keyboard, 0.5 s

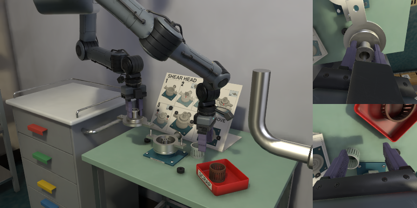R 182 501 992, 0 100 0, -43 0 -90, 78. L -98 424 1126, 0 100 0, -85 0 -52, 37. Base. Camera 593, 0 32 95, 100 1 0

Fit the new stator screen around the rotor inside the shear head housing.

R> a17 f17 w64 L> x17
